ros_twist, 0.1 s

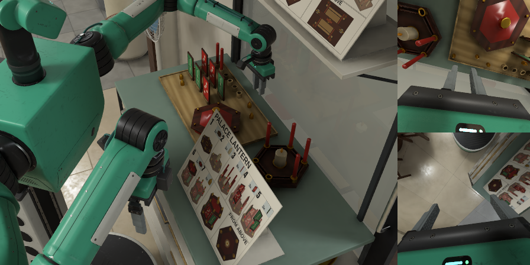R 455 -207 1309, 0 0 -100, 0 100 0, 110. L 531 550 1049, 1 0 -100, -71 70 -1, 27. Base. Camera 733 -708 2064, -23 68 -70, 95 31 -2

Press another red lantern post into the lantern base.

right_twist: {linear: {x: 0.000, y: 0.000, z: 0.000}, angular: {x: 0.00, y: 0.00, z: 0.00}}
right_gripper: {position: 0.110}
left_twist: {linear: {x: -0.139, y: 0.198, z: -0.022}, angular: {x: 0.01, y: 0.02, z: 0.27}}
left_gripper: {position: 0.028}
cmd_vel: {linear: {x: 0.000, y: 0.000}, angular: {z: 0.00}}
